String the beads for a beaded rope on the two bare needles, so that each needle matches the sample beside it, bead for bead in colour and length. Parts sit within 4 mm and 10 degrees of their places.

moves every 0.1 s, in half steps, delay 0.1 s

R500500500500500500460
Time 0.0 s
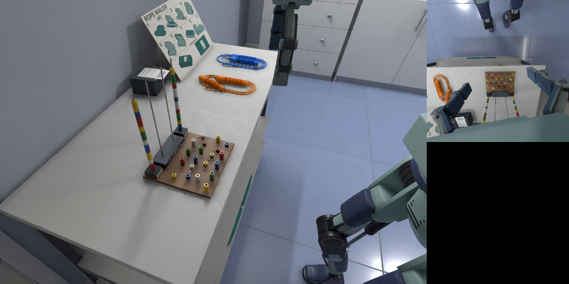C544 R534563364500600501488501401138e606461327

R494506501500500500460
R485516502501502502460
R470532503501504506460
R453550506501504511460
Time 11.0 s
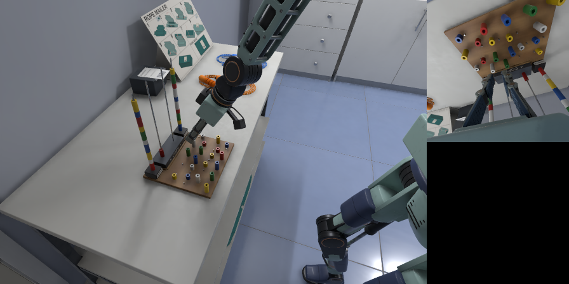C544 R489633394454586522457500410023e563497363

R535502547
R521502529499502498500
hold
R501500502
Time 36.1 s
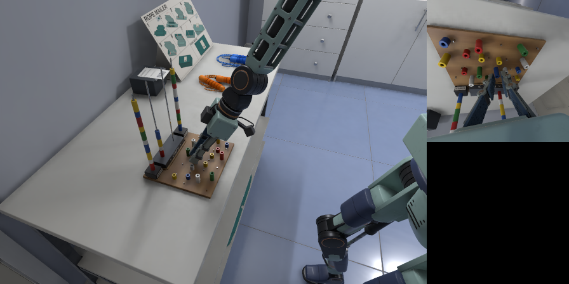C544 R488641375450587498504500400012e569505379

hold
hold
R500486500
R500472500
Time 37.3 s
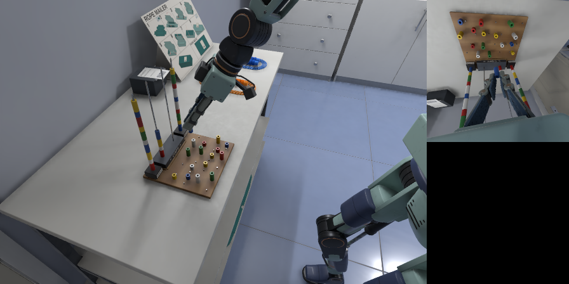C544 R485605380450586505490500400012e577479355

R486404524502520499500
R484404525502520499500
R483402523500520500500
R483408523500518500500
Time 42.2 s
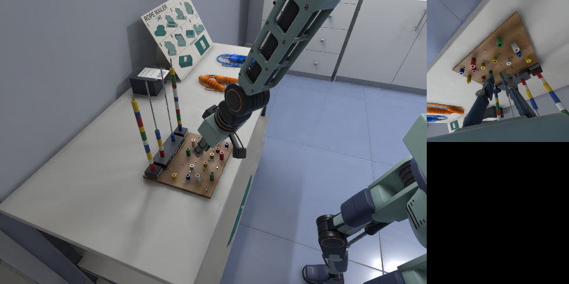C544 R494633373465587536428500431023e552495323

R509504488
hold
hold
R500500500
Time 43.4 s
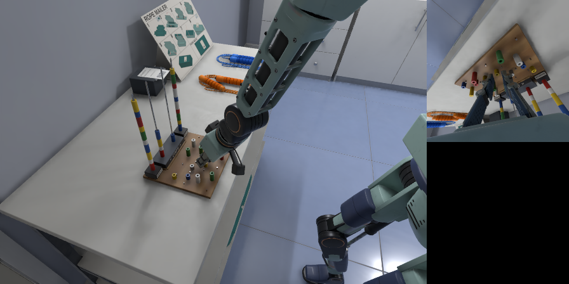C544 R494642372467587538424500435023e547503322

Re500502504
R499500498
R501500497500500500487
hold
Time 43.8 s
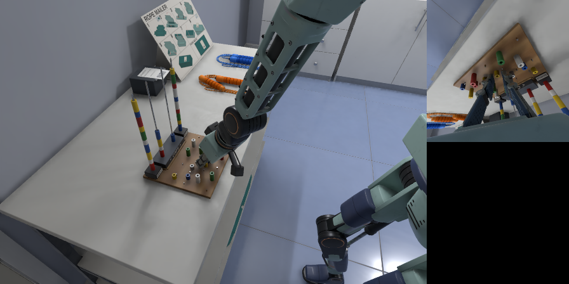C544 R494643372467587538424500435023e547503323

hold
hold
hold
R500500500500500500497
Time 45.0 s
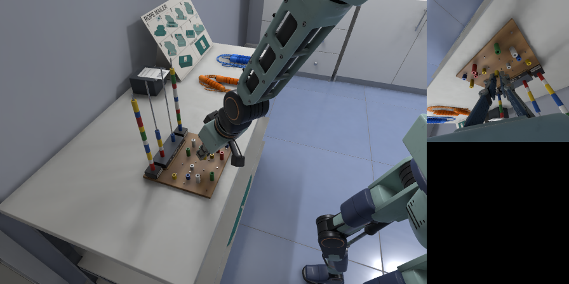C544 R494629372467586537425500433011e554493315

R480402525502480499500
R474404528502478499500
R472404527500476500500
R473404529500476500500
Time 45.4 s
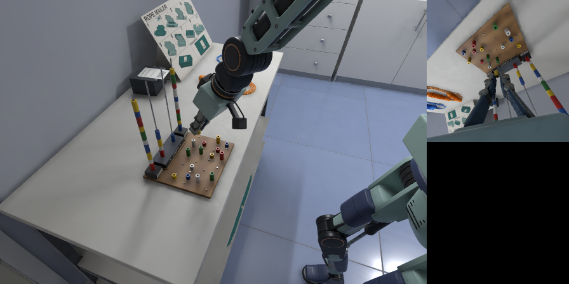C544 R489608377462587532436501423011e564483316

R474402531500476500500e536466519
R473404529500476500500e531472519
R472404527500476500500e529476523
R473408529500478500500e523482521
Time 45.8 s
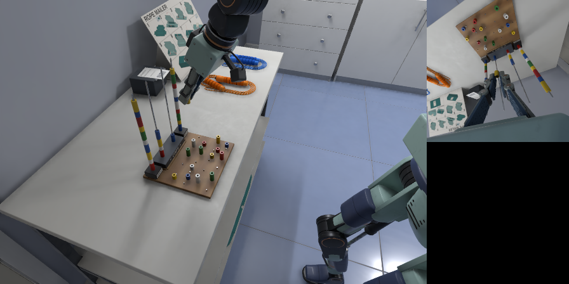C544 R483586384457587524452501412011e571476321

R469424531501484502500
R462442530501486502500
R456470532500490500500
R452490534500494500500
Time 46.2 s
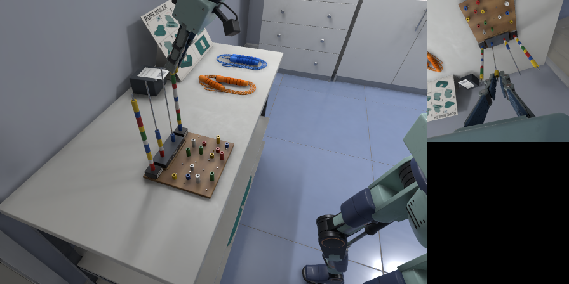C544 R477571389454587520462501407011e572476325

R459502525
R474506515
R488504507
hold
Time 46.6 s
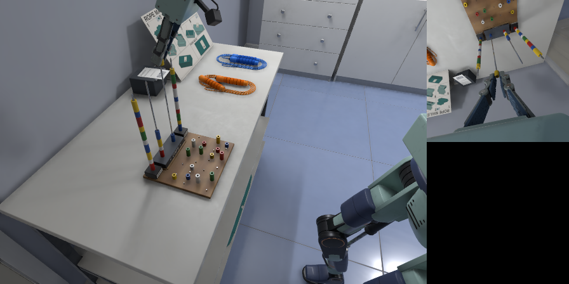C544 R469571395454587518465501406011e565482330

hold
hold
R502506499
R502512499
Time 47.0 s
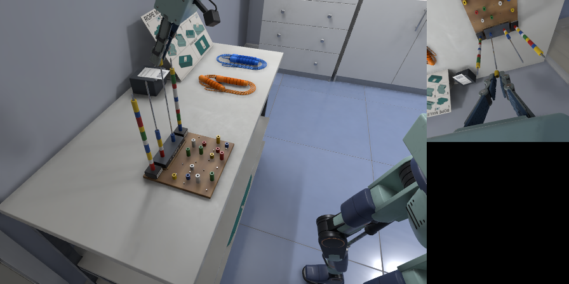C544 R469571395454587518465501407011e565482330

R500516500
R499520498
R499530498
R500544500
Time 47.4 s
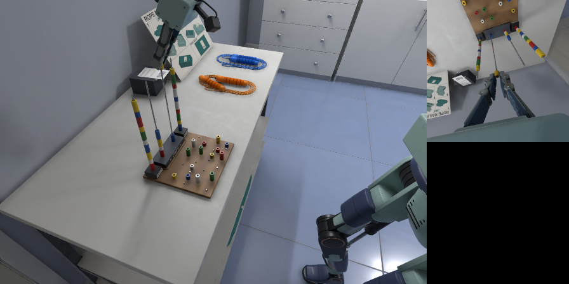C544 R469574395454587518464501407011e564482330

R501566502
R501584502
R500594500
R500600500
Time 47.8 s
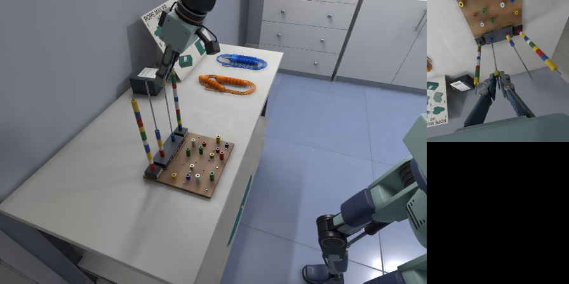C544 R468591395454587518465501407011e559488334

R500598500e472540527
R502598499
R502594499
R501588502
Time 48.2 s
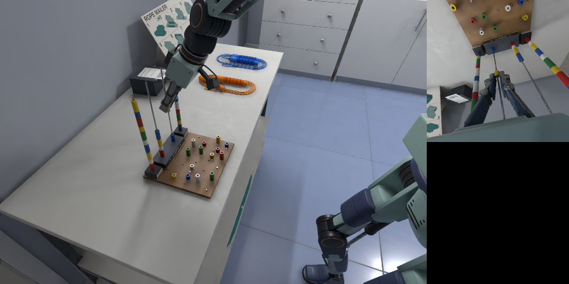C544 R468610395454587518465501406011e554495339

R500574500
R500558500
R500538500
R500522500500500500511
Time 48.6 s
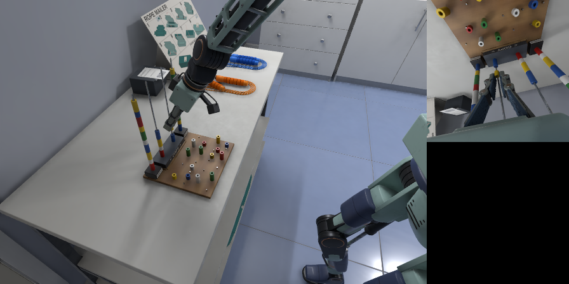C544 R468627395454587518465501406011e551503347

R500510500
hold
hold
hold
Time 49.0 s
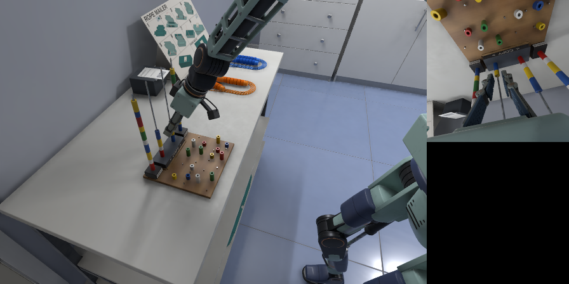C544 R468630395454587518465501406023e550505349

hold
R511500496
R525502491
R542504481
R554508470
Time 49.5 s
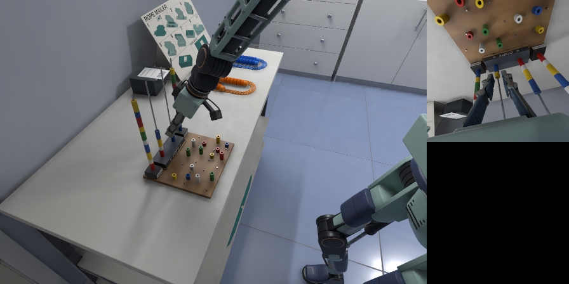C544 R472631394454587519465501406023e554502353

R551508460498500501500
R541510454
R526510460
R512506473
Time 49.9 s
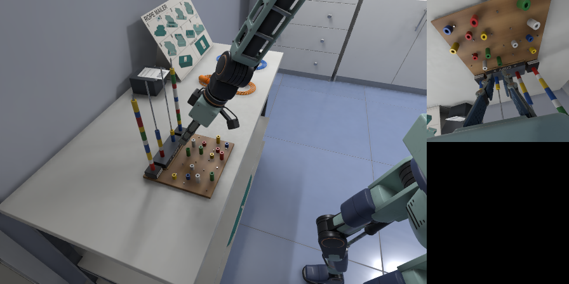C544 R482633385453587518464500407023e562498363

R507504487
hold
hold
hold
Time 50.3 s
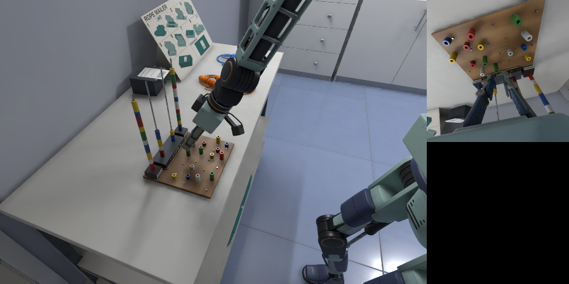C544 R483633382453587518465500407023e562498363

R497508502
R493520504
R490530503e495530528
R490532503e495534528
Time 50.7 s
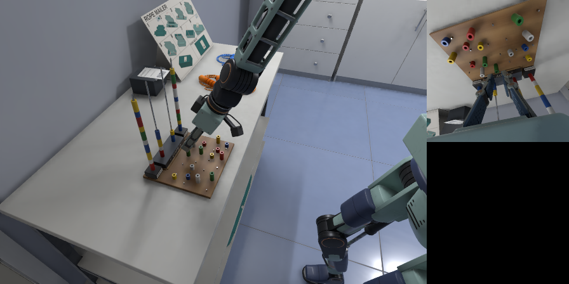C544 R482636383454587518465500406023e561502366

R493526504e495526519
R496514500e496514509
R500506500e498506505
Re501502502
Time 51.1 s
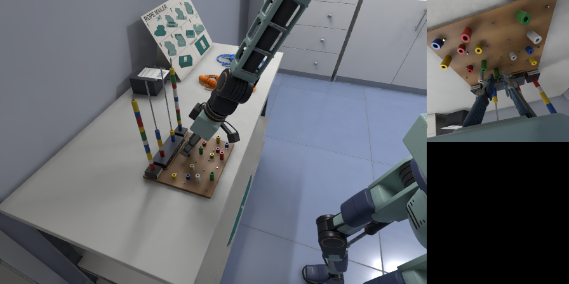C544 R481641383454587518465500406023e560505368

R500500500
R500500500500500500487
hold
hold
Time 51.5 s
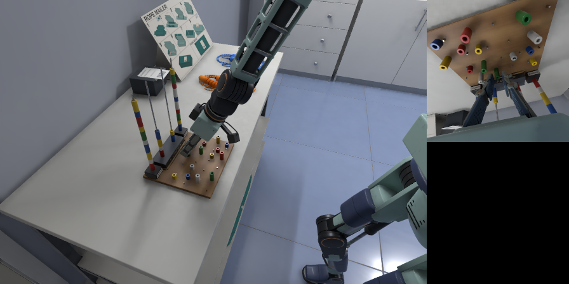C544 R481641383454587518465500406017e560506368

hold
hold
hold
R500488500
R500472500
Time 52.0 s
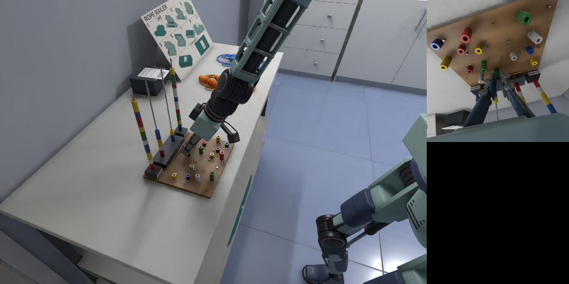C544 R481641383454587518465500406012e560506368

R500450500
R500432500
R499414503
R498404505
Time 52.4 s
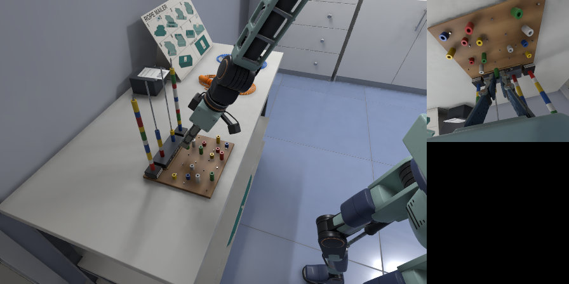C544 R481628384453587518465500406012e561493355

R498400508
R495398512
R495400512
R495404512
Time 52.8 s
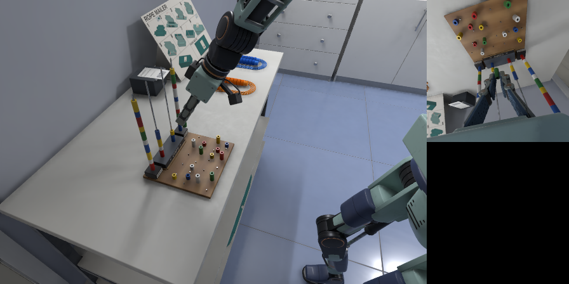C544 R481606386453587517465500406012e564483335

R495404512
R495400512
R497406511
R492408514
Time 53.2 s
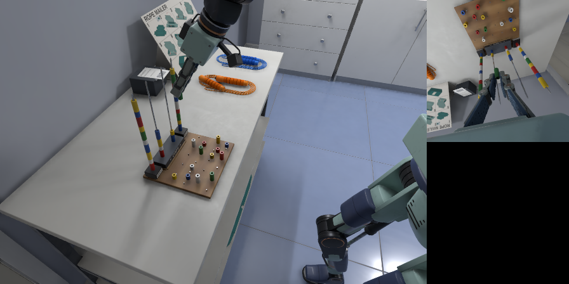C544 R480584388453587518464500407012e571477327

R484424516
R476442518
R463470520e476518502
R456490524e463528507
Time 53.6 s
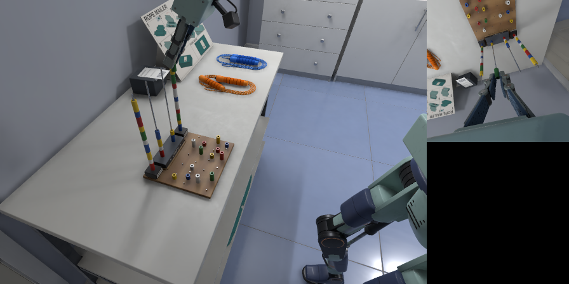C544 R476568391454587518464500407012e570477326

R462502519
R476504514
R490504506
hold
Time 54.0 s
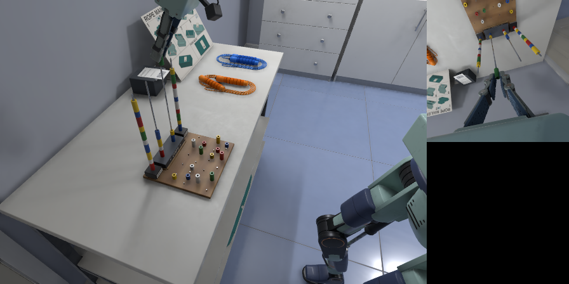C544 R469568395454587518464500407012e565481328

hold
R500498500
hold
hold
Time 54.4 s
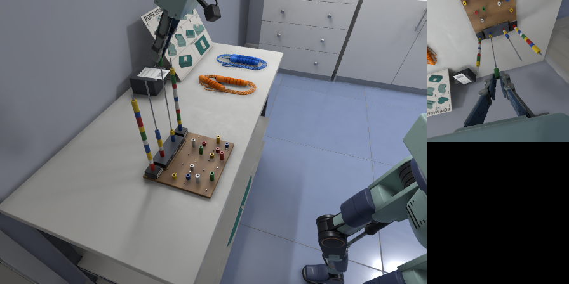C544 R469568395454587518464500407012e565481328

R500508500
R500514500
R500518500
R500522500
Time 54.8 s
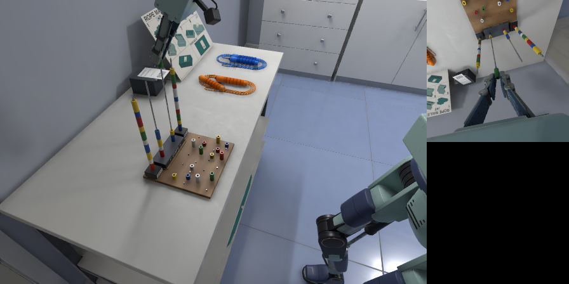C544 R469570395453587518464500407012e565482329

R500540500
R500558500
R500582500
R500596500
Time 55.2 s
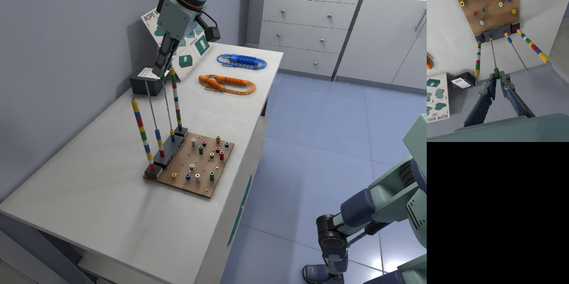C544 R469581395454587518464500407012e562484330

R501604502
R502606499
R502604499e472540532
R500598500e475542532
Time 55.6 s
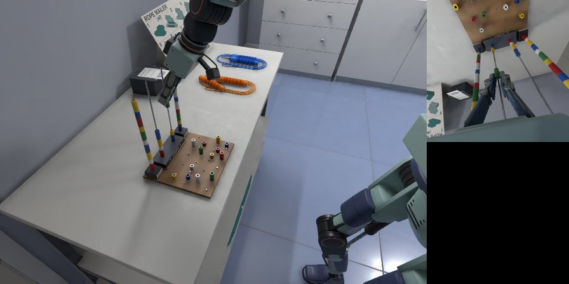C544 R469607395454587518464500407012e555494338

R500582500e480538534
R500566500
R502544499
R502526499500500500511
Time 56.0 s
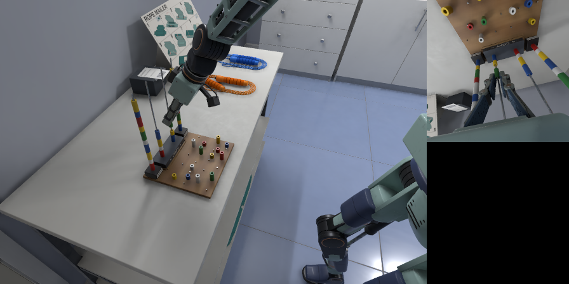C544 R469622395454587518465500406012e552500343

R500510500
hold
R500500500
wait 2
R511502496
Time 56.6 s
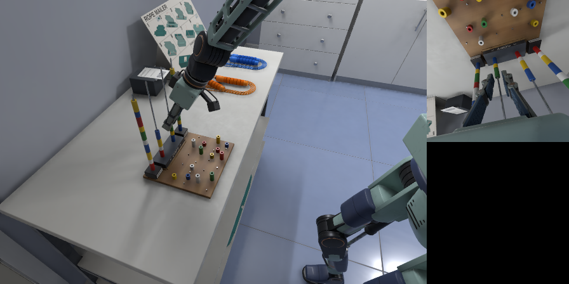C544 R469624395454587518464500407023e551501345

R526502490
R548506487500496500500
R564512483500490500500
R570520491498480501500
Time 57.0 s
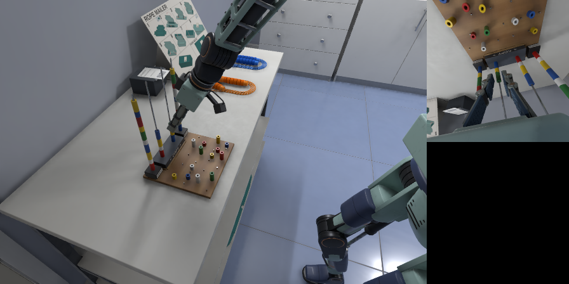C544 R476625393453587517467501406023e559496355

R566522500498472501500
R562524509498470501500
R558526509498472501500
R546524509498478501500
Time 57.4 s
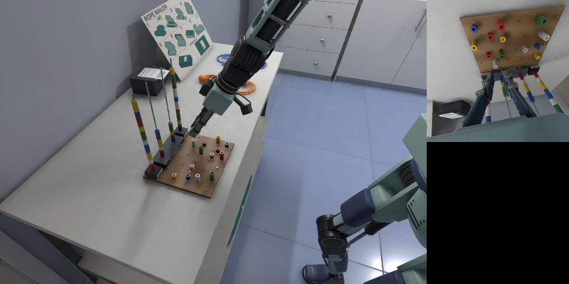C544 R491630393451587508485501401023e576498380

R529516507498488501500
R514510501
hold
hold
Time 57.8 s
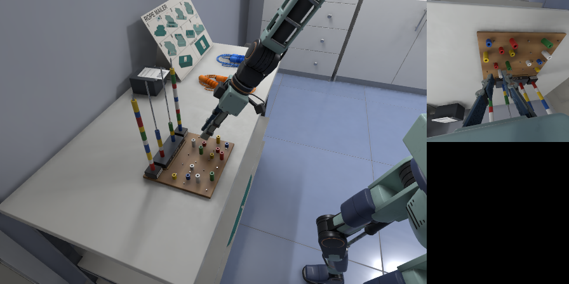C544 R497634394450586503493500400023e581501386

hold
R497512502
R492526502
R489538501
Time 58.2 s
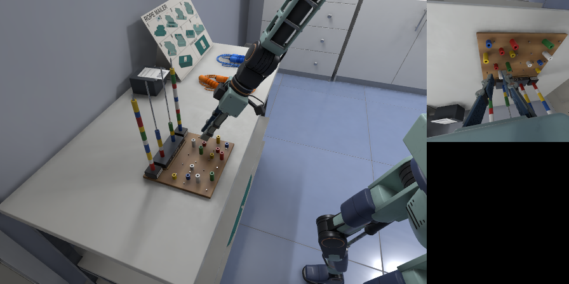C544 R496635394450587503493500400023e580501386

R487540501
R490532499
R493520499
hold
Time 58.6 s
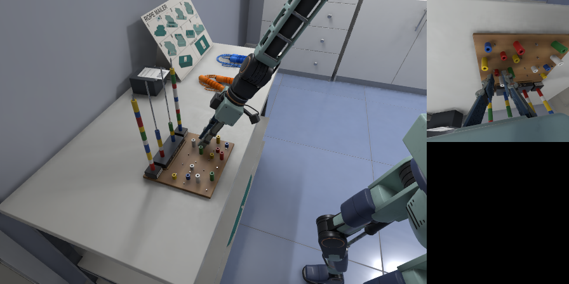C544 R494644394450587503493500400023e578510390

hold
hold
R501500502500500500486
hold
R500500500
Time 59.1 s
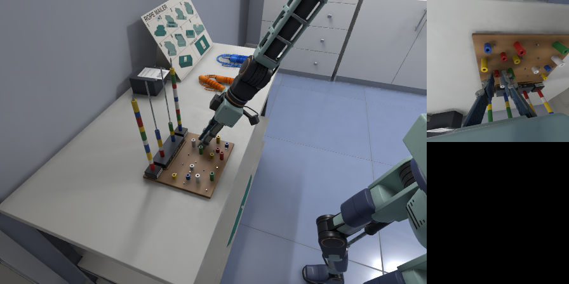C544 R494644394450587503493500400021e578510390

hold
hold
hold
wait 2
R500488500
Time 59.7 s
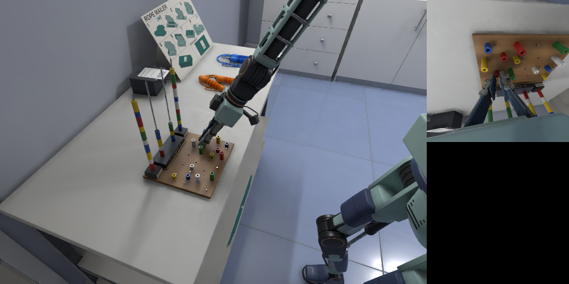C544 R494644394450587503493500400012e578510390

R500472500
R500450500
R499430498
R495414498500504500500
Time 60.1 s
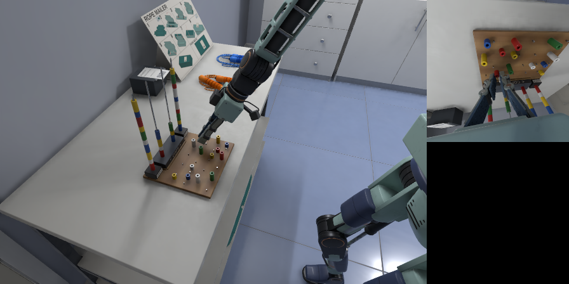C544 R494638394450586503493500400012e578504386

R487406498500508500500e478418400
R480402497499512498500e472422380
R475400496500514500500e479436384
R477400499502514499500e487446390
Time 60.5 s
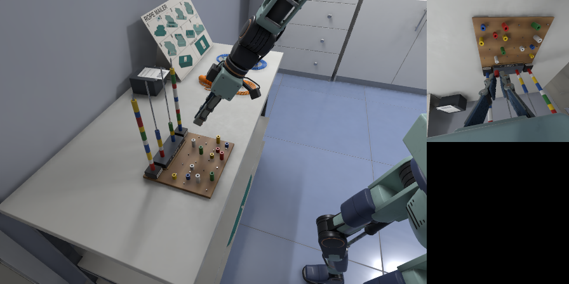C544 R491617394450586506488499401012e575488367

R477400499502514499500e495458400
R476402498500516500500
R476402498500516500500
R478404498502514499500
